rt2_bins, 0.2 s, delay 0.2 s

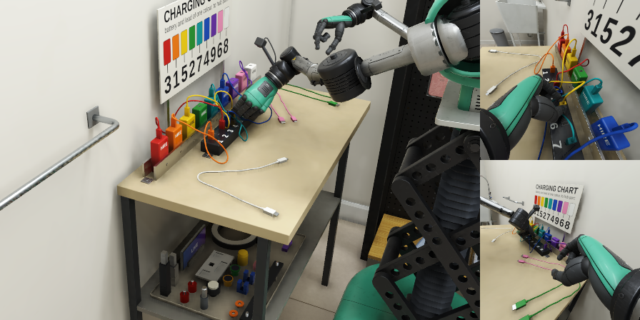R 461 -303 163, 7 62 -78, 79 45 42, 12, tips 15 28 124, 15 66 126, 7 43 74, -10 40 66, -21 39 60. L 607 56 57, 65 2 -76, 7 -100 4, 0, tips 16 -38 124, 17 -55 125, 7 -45 63, -10 -43 56, -22 -42 51. Base. Camera 20 1405 744, 33 -80 -50, -91 -40 4

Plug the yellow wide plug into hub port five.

0 128 128 128 128 128 128 223 128 128 128 128 128 128 128 128 128 128 128 128 128 128 128 129 128 126 128 128 128 255 128 128 128 128 128 128 128 128 128 128 128 128 128 128 128 128 128 128
